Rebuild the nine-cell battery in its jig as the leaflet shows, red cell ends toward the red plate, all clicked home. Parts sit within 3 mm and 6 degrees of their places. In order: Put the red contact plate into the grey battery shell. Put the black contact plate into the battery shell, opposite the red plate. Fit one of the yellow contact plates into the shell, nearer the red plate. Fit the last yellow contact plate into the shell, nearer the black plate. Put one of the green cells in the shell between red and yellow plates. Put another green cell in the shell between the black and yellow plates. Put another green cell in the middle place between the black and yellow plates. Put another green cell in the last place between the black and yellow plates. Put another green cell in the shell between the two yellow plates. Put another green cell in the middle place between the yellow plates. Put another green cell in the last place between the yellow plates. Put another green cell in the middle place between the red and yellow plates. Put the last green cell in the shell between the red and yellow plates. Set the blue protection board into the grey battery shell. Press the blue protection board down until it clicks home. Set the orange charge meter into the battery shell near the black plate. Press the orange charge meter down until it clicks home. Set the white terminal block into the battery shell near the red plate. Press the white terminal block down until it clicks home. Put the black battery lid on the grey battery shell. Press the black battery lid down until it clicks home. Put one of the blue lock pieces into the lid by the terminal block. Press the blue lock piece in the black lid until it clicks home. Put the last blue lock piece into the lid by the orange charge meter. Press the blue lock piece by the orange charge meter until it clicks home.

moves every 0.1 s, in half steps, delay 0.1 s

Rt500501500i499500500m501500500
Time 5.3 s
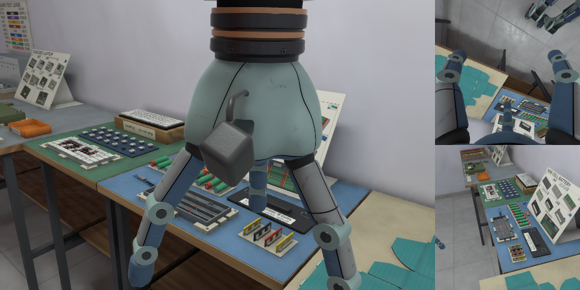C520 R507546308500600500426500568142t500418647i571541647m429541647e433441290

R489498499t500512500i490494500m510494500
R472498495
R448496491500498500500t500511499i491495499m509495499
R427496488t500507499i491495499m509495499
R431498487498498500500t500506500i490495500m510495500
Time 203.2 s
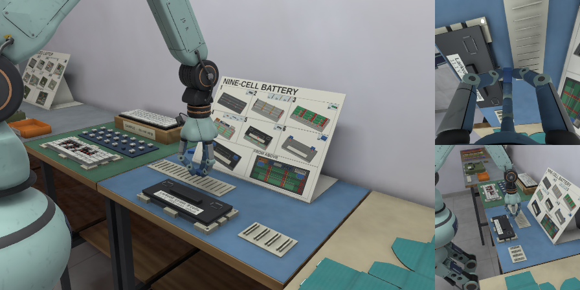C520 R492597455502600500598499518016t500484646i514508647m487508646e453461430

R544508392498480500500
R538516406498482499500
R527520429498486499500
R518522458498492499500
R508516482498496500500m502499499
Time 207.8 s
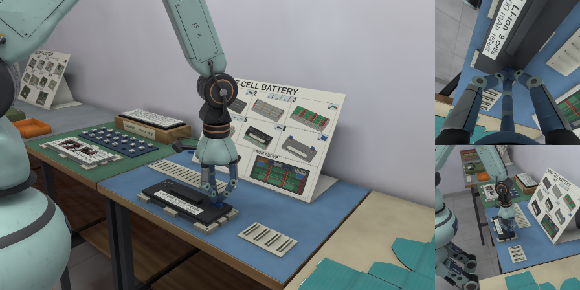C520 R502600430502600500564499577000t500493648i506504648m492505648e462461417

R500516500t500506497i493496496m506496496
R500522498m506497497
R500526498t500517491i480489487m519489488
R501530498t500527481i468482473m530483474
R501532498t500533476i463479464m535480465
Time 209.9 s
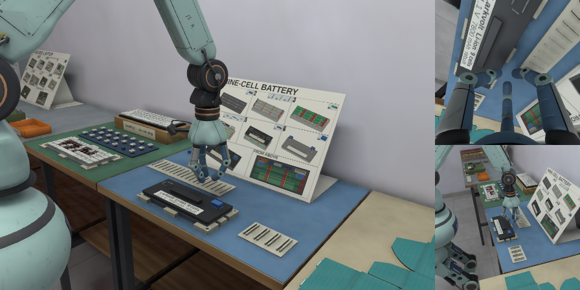C520 R495595451502600499564500577024t500479646i517510646m483510646e455459424

R458500626500502500500
R460502626498502500500
R461502623
R461502623500500500500
R460502624500502498500
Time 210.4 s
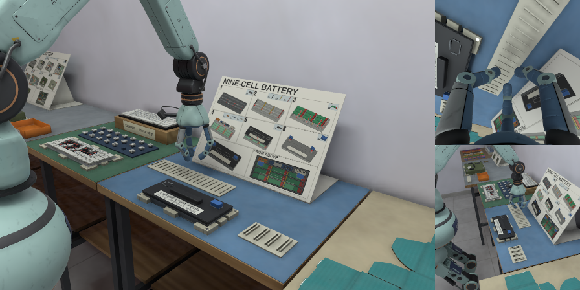C520 R482595489502600497565501576029t500478646i519511647m481511646e448467444

R460502626
R462504627500502500500
R470510625498502500500
R481516618500502498500
R508524595501504498500
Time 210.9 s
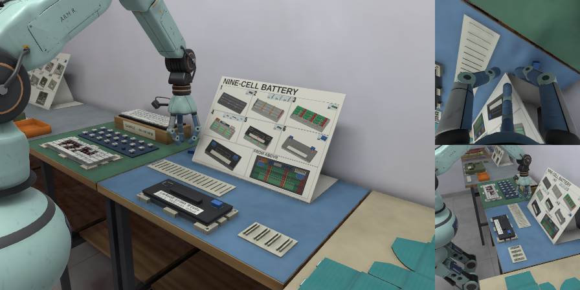C520 R473596523503600494567502574029t500478646i519511647m481511646e442484461

R533530566502506500500
R539528533502506500500
R532520512502504500500
R519508501
hold
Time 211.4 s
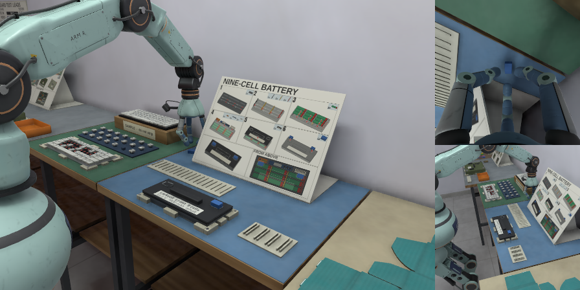C520 R480602532503600494570502572029t500478646i519511647m481511646e446499467

hold
R500500500
R500502500
R500508500500502500500
R500516500
R500522500500504500500
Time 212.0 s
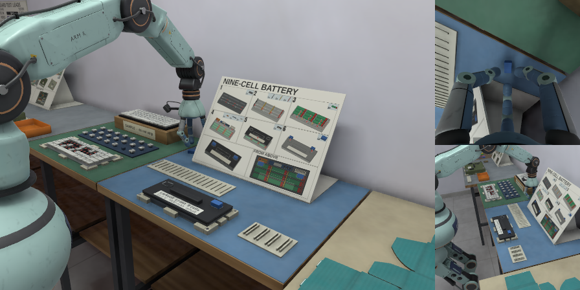C520 R480603532503600495570501571029t500478646i519511647m481511646e446500467

R500526500500504500500
R500524500
R500520500
R500514500
R500510500500502500500
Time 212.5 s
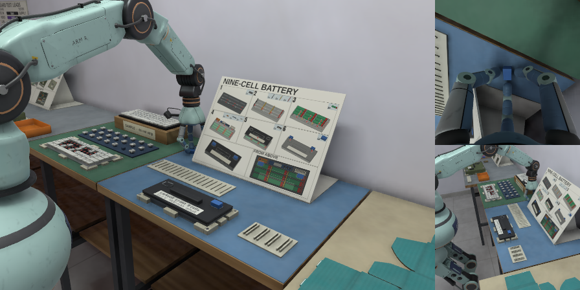C520 R480609532503600495572502570029t500478646i519511646m481511646e446503468

hold
Ri501501501
R501506498i502501501
hold
Rt500505500i497499501m505497500
Rt500512500i491496501m510494500
hold
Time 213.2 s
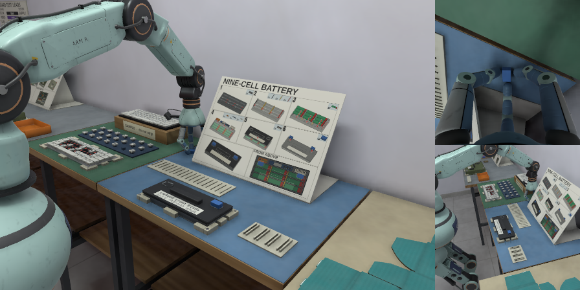C520 R481610532503600495572501569024t500480646i518510646m482510647e447503468

Rt500501499i499500500m502499499
Rt500503497i497498497m505497496
hold
R500504498t500503498m504498497
R500492498i497498499
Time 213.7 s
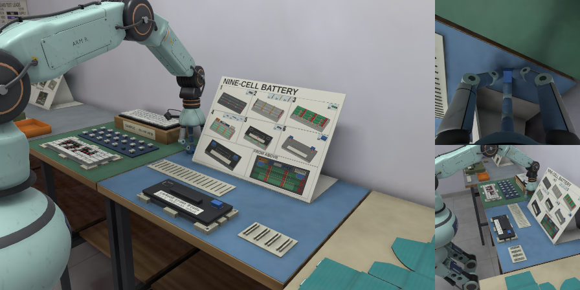C520 R481610532503600495572501569016t500484646i515509645m486508646e447504468

R496480499
R482468501t500502499i498498499m502499499
R464462495
R451460471500504500500
R448464441500508500500
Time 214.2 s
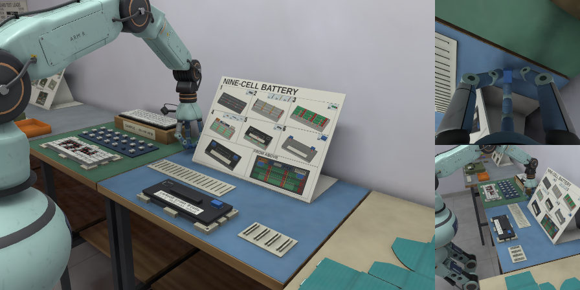C520 R475603531503600495572501569017t500484646i515508645m486508646e443493465

R462470407500514500500
R482480383500518500500i497498499
R496488373500520502500t500503499m503498499
R500492370500522502500i496498498
R502496371500520500500
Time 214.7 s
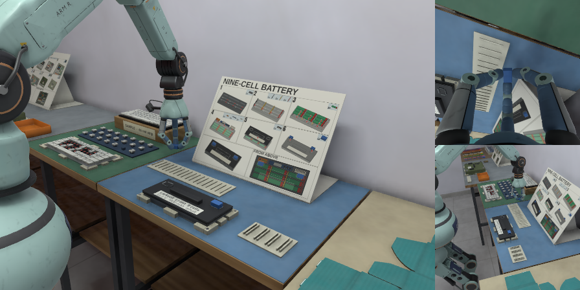C520 R469597502503600496582500557017t500484646i515508646m486508646e441469450

R503500373500520500500i496497498
R503502373499520502500
R503506375498520500500t500502499i498498499m503499499
R503514390498518500500t500503499i497498499
R502520413500514500500i497497499
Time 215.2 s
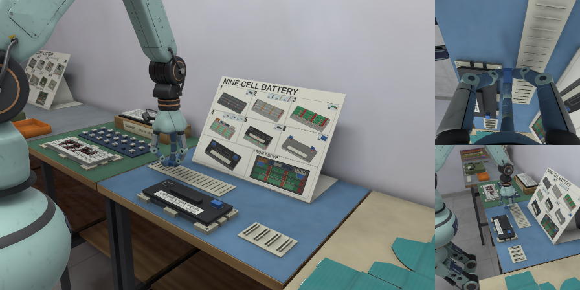C520 R470597471502600496591500542017t500484646i515508645m486508646e443460438

R502522442498510500500t500502499i497498499m502499499
R500520469
R501512487
hold
R500500500
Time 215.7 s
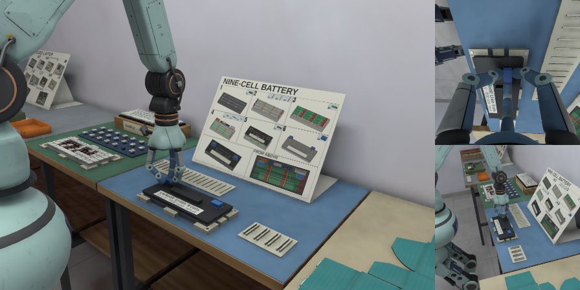C520 R470602456501600496594500535017t500484646i515508646m486508646e447460434

hold
R500500502500502500500
R499502502500506498500
R496504501499508496500
R496506501499508496500
